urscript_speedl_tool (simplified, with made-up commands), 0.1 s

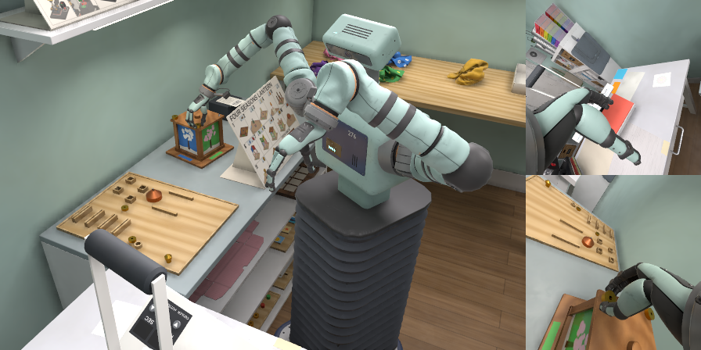R -245 865 1654, 1 100 0, -86 1 -50, 17, tips 13 24 104, 19 53 104, 6 54 105. L 55 524 788, 0 100 0, 83 0 55, 81, tips 13 10 103, 18 -89 104, 3 -90 105. Base. Camera 1036, 0 55 83, 100 0 0

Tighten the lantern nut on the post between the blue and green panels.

right: speedl(in_tool([0.000, 0.000, 0.000, 0.00, 0.03, 0.06]), a=5)
right: rq_move(197)
right: set_thumb([0.000, -0.023, 0.006])
right: set_index([0.000, 0.010, 0.005])
right: set_middle([0.001, 0.021, 0.006])
left: speedl(in_tool([-0.001, -0.006, 0.002, 0.00, 0.00, 0.00]), a=5)
left: rq_move(0)
left: set_thumb([0.000, 0.000, 0.000])
left: set_index([0.000, 0.000, 0.000])
left: set_middle([0.000, 0.000, 0.000])
set_base([0.000, 0.000, 0.00])
